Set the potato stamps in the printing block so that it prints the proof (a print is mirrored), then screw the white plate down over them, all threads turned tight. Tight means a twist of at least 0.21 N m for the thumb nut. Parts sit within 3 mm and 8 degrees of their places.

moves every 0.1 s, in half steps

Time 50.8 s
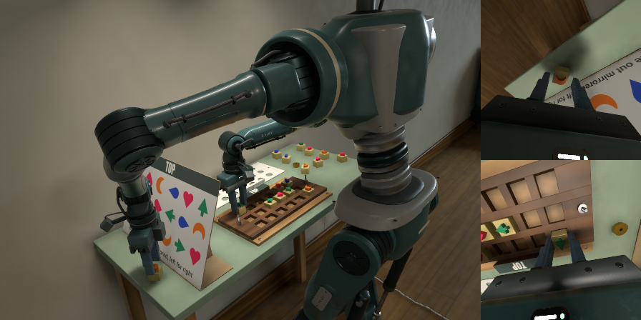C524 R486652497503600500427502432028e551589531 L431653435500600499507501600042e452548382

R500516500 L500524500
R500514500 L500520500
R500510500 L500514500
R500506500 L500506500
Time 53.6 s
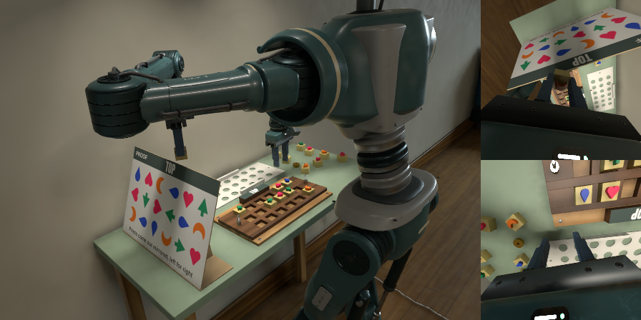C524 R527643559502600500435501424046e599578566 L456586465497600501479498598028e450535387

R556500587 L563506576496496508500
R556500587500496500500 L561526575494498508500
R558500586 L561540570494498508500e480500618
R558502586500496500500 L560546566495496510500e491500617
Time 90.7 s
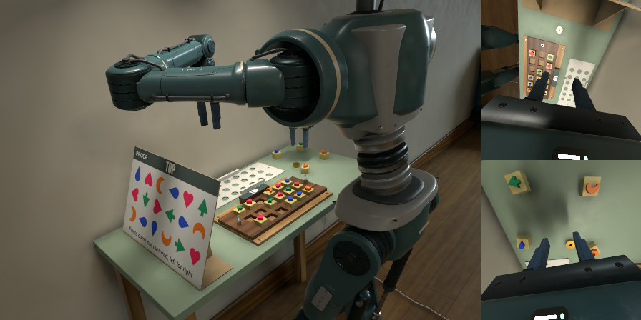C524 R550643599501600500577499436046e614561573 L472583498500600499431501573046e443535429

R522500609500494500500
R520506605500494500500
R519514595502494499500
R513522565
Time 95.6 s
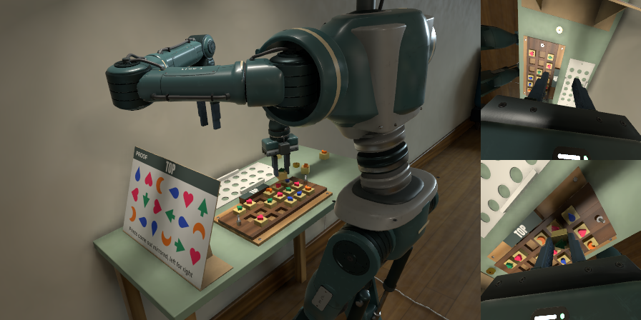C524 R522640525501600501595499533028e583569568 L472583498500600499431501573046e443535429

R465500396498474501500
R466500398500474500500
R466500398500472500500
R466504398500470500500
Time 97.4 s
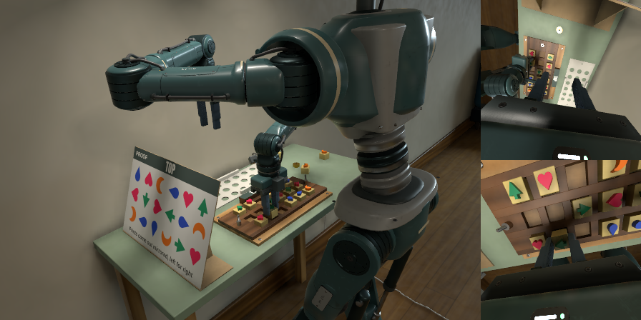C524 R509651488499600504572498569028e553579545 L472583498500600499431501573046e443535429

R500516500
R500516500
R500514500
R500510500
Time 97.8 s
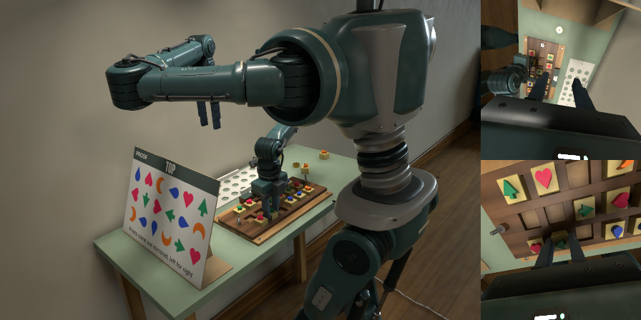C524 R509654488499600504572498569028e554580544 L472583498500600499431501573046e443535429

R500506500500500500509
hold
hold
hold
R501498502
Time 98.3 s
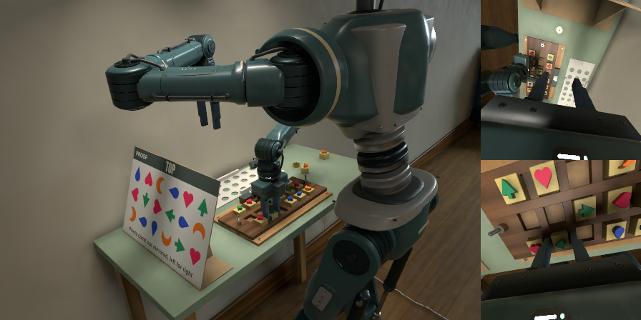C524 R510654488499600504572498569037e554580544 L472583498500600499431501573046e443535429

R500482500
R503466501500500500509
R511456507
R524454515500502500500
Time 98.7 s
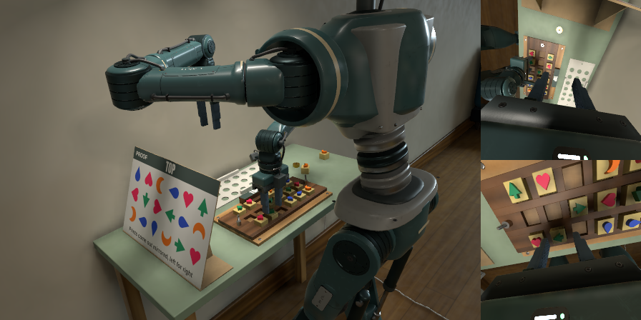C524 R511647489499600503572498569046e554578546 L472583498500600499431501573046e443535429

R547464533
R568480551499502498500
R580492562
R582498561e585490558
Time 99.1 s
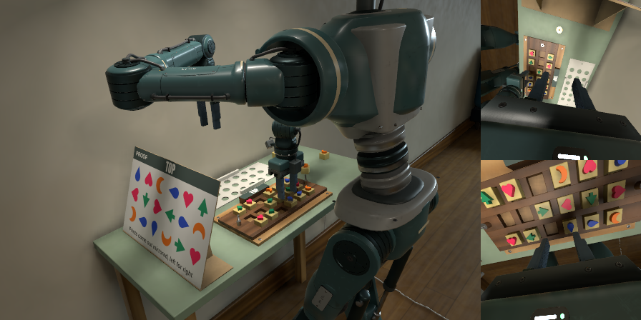C524 R525643500499600503573498568046e564573558 L472583498500600499431501573046e443535429

R582500561497500499500
R582500563
R582500563499502498500
R582500563
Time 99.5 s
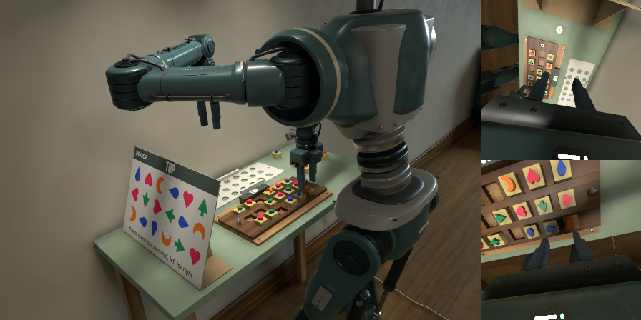C524 R543643514500600502574499567046e585569569 L472583498500600499431501573046e443535429

R582502563
R582502563
R582500561500502500500
R580500562
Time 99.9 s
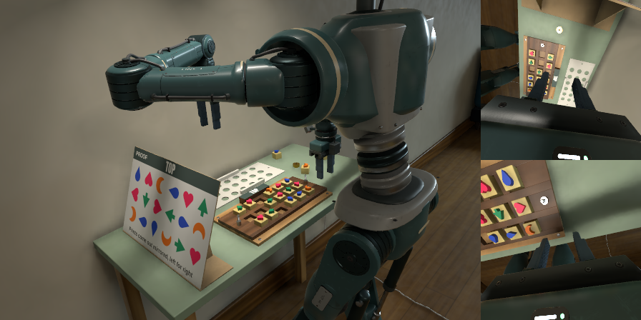C524 R561643527500600502574499567046e610562573 L472583498500600499431501573046e443535429

R580500564
R580500564499502498500
R582500563
R580502564
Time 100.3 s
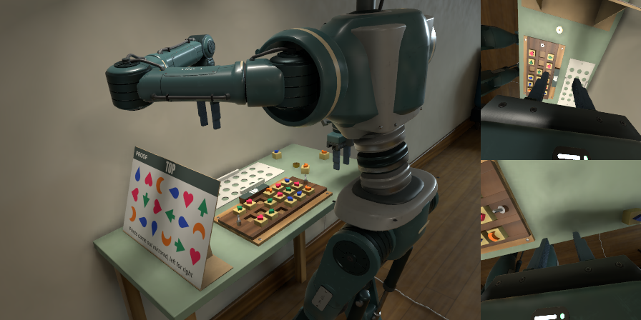C524 R579643541501600501575499566046e635552569 L472583498500600499431501573046e443535429

R581502566
R581500566
R581500566500502500500
R581502566
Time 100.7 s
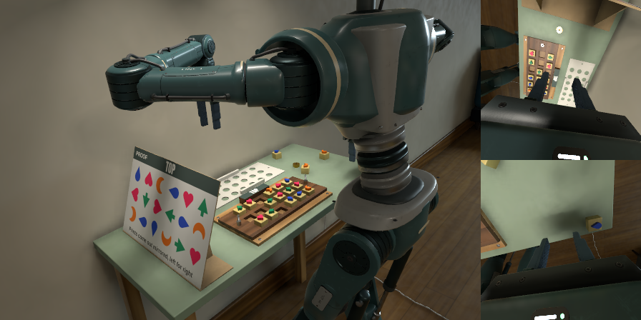C524 R596643555501600500576499566046e654543557 L472583498500600499431501573046e443535429

R577510561
R568518553
R548522537
R525522519501502497500
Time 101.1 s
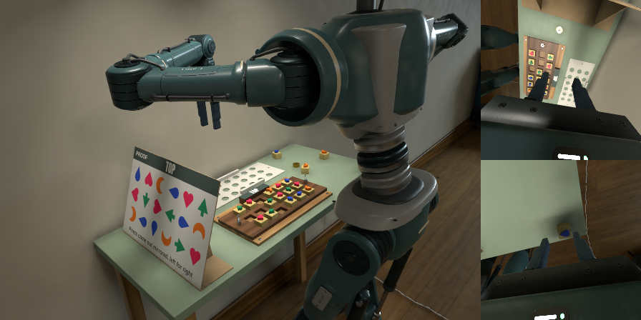C524 R609646565501600500576499566046e660539550 L472583498500600499431501573046e443535429

R509516508
R501506502500500500500
hold
hold
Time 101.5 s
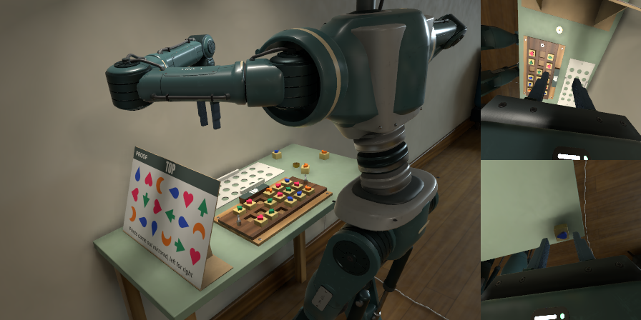C524 R609648565501600500576499565046e660540551 L472583498500600499431501573046e443535429

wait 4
R499500498
hold
hold
hold
R503512501500502500496
R504524501
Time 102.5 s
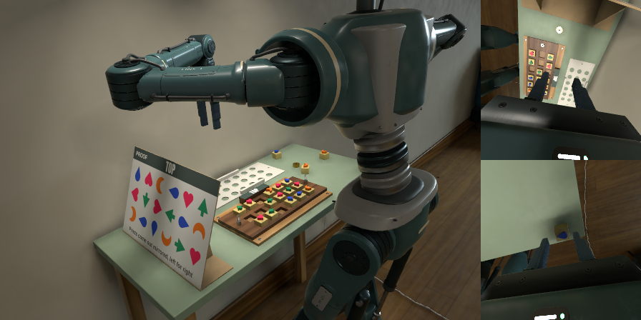C524 R609648565501600500576499565046e659540552 L472583498500600499431501573046e443535429

R503530501
R501528502500502500500
R501526502
R502520499
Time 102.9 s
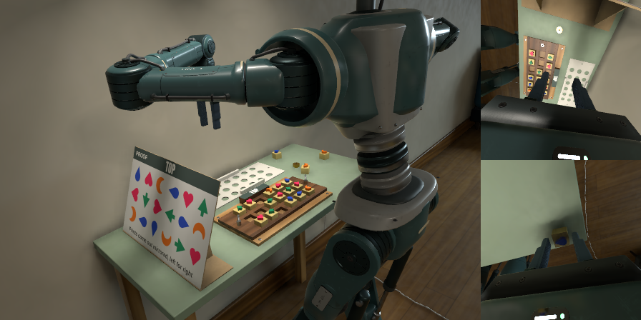C524 R610655565501600500577499564042e656542555 L472583498500600499431501573046e443535429

R500512500
R500506500
hold
hold
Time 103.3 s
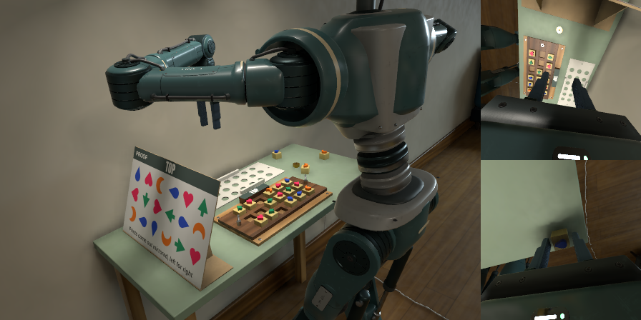C524 R610657565501600500577499564042e655543556 L472583498500600499431501573046e443535429

R500500500500500500484
hold
hold
hold
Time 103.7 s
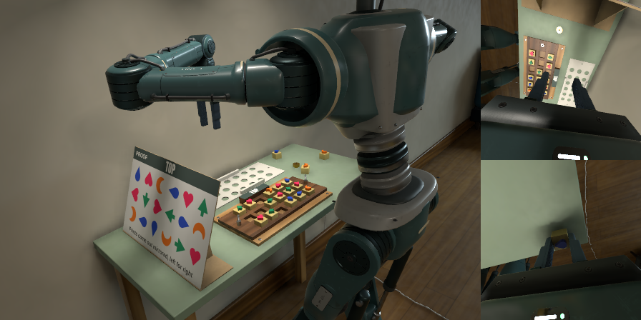C524 R610657565501600500577499564029e655543556 L472583498500600499431501573046e443535429

R500498500
R500482500
R498462501
R497442499
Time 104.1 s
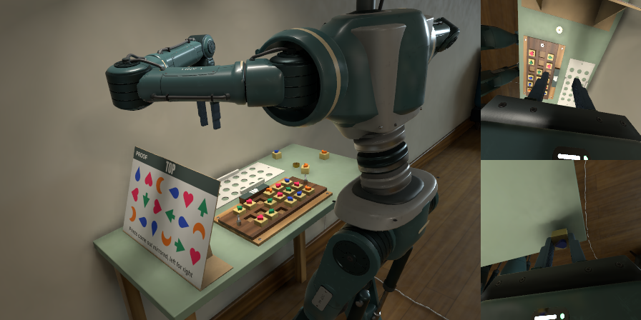C524 R610653565501600500577499564028e657541554 L472583498500600499431501573046e443535429

R490432495
R468442479500498500500
R441460463
R423478452500498500500
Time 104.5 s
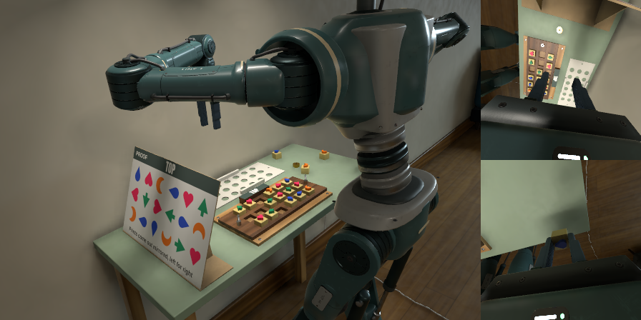C524 R603641561501600500576499564028e660539551 L472583498500600499431501573046e443535429

R415492446
R413498441499498498500
R411500441
R411500443498498501500e410536560
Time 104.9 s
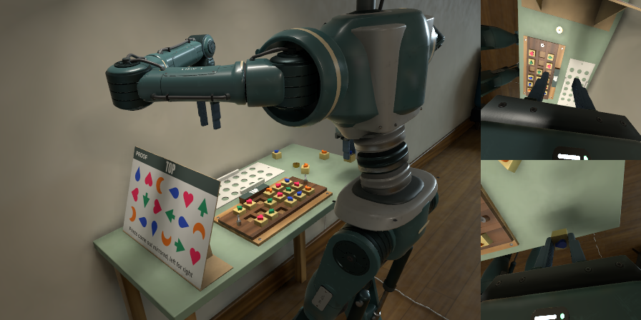C524 R584640549502600501576498565028e646547562 L472583498500600499431501573046e443535429

R411500441
R410498444
R411500441
R411500443500498500500
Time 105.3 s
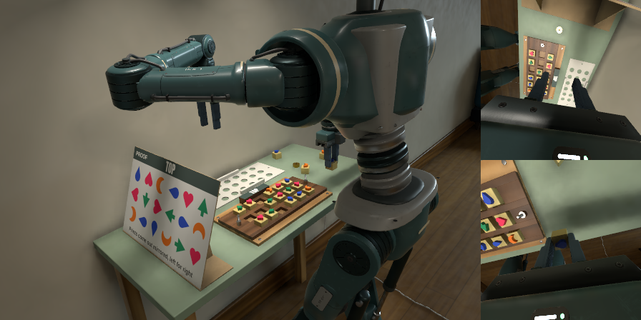C524 R565640537501600501575498566028e623556572 L472583498500600499431501573046e443535429

R411500443
R411500443
R411500443e382530493
R410500444
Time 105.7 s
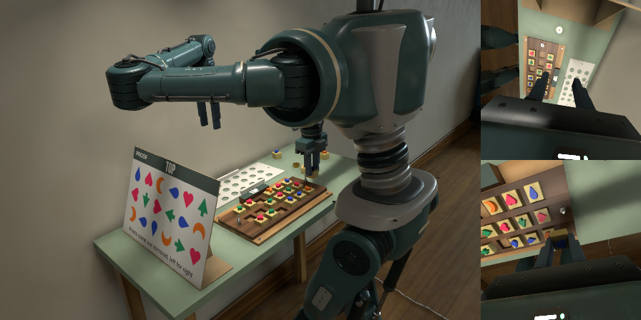C524 R546640524502600501575498566028e597564573 L472583498500600499431501573046e443535429

R408498444501498502500
R411500443
R411500441
R411500443498498501500
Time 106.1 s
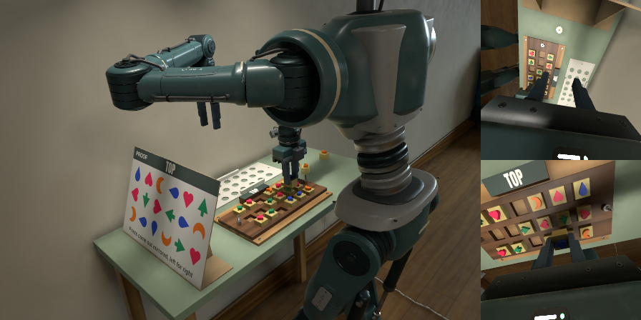C524 R526640512501600501574498567028e574569565 L472583498500600499431501573046e443535429

R410500444
R410504444500498500500
R415510448501498502500
R434524459501498502500
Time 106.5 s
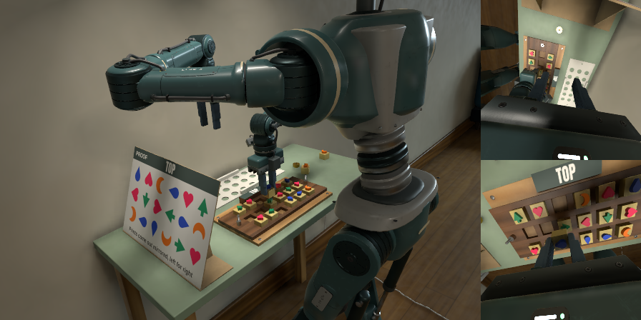C524 R507641500501600501573498568028e556572553 L472583498500600499431501573046e443535429

R458536474501498502500
R482540489
R495534497
R500520500
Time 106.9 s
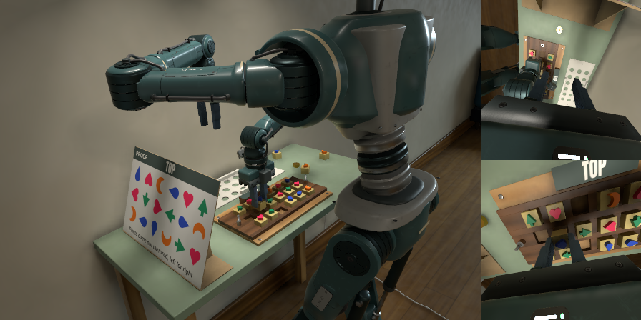C524 R501648496501600501573498569028e552575547 L472583498500600499431501573046e443535429

R500508500
hold
hold
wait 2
R501504502
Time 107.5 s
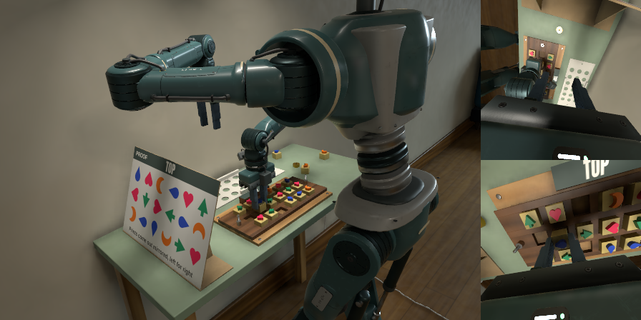C524 R501649496501600501573499569028e552576547 L472583498500600499431501573046e443535429

R503508503
R503514503
R501516502
R500516500
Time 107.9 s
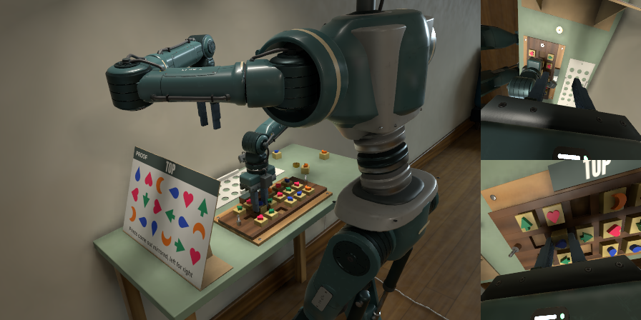C524 R502652497501600501573499569028e553577546 L472583498500600499431501573046e443535429

R499514498
R499510498
R500506500499500498509
hold
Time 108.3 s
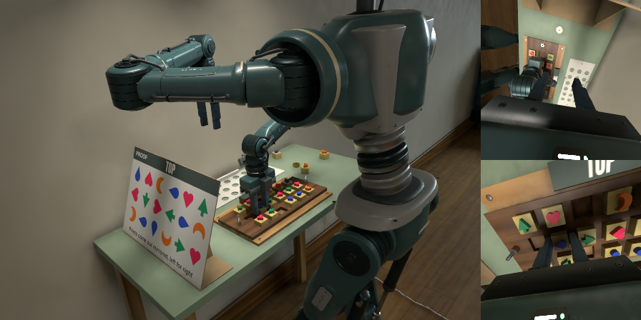C524 R502654497501600501573498569037e553578546 L472583498500600499431501573046e443535429

hold
hold
R500496500
R500482500
R501466502501500502509
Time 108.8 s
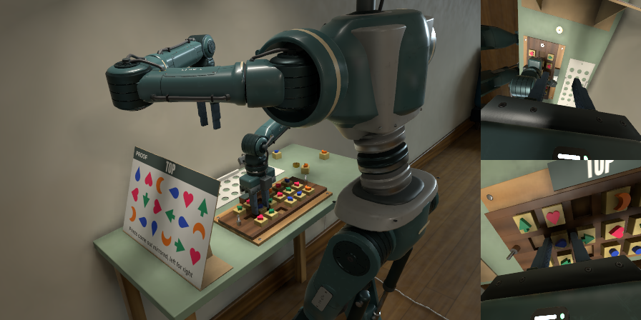C524 R502653497501600501573498569037e553577546 L472583498500600499431501573046e443535429

R502456512501502502500
R505454528503504501500
R512466555503504501500
R518480580503506501500
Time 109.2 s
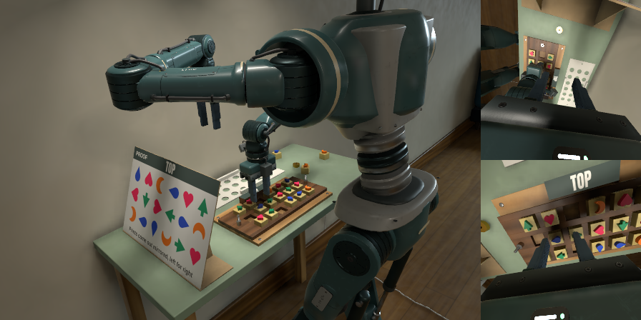C524 R503644503500600502574499567046e555572552 L472583498500600499431501573046e443535429

R522492598503506501500
R523496600503504503500
R523500600503504503500
R523500602503504503500
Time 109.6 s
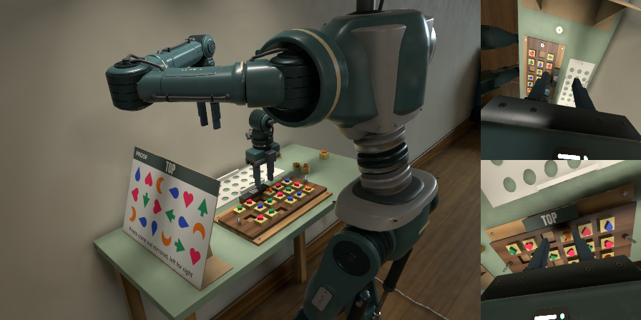C524 R508643524498600504577499564046e568567563 L472583498500600499431501573046e443535429

R523502602503506501500
R523500602503506501500
R523500602503504501500
R523500602503504503500
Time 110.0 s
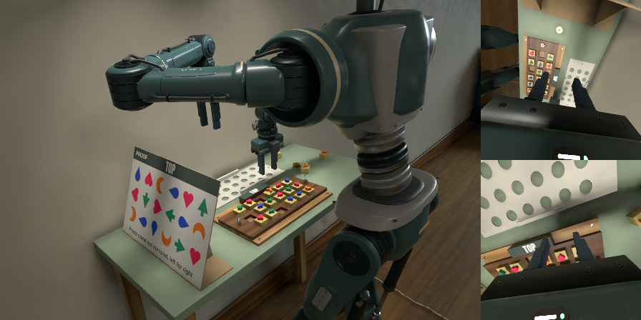C524 R513643546497600506579499561046e580563570 L472583498500600499431501573046e443535429

R523502602505506503500
R523500600
R523500600503504501500
R522500602503506503500
